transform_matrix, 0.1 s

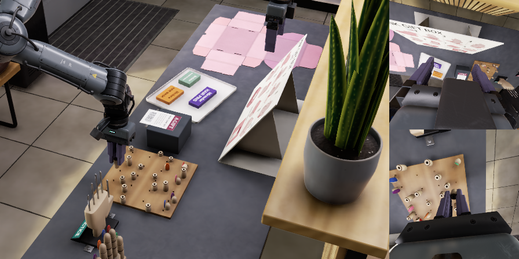R 230 -404 87, 0 -12 -99, -100 0 0, 15. L 575 -54 376, 0 0 -100, 0 -100 0, 94. Base. Camera 821 -1441 1163, -25 73 -63, 94 35 3
right matrix: 0.004 -1.000 0.003 0.230 -0.993 -0.005 -0.119 -0.404 0.119 -0.003 -0.993 0.087; gripper: 0.015
left matrix: 1.000 0.000 0.000 0.575 0.000 -1.000 0.000 -0.054 0.000 0.000 -1.000 0.376; gripper: 0.094
base: 0.000 0.000 0.000

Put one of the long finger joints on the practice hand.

right matrix: 0.004 -1.000 0.000 0.241 -0.993 -0.004 -0.118 -0.438 0.118 0.001 -0.993 0.124; gripper: 0.000
left matrix: 1.000 0.000 0.000 0.575 0.000 -1.000 0.000 -0.054 0.000 0.000 -1.000 0.377
